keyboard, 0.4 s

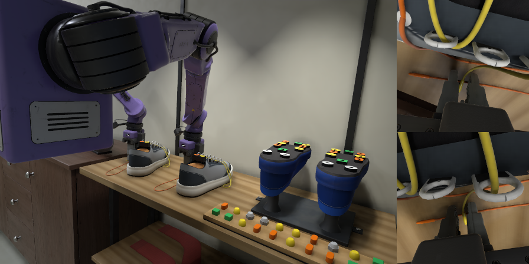R -19 305 881, -5 100 4, -59 1 -81, 16. L -268 305 1017, -6 100 2, -28 0 -96, 16. Base. Camera 1124, 1 17 98, 100 -5 0

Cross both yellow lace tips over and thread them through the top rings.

R> d1 r1 s1 k1 L> d1 r1 l1
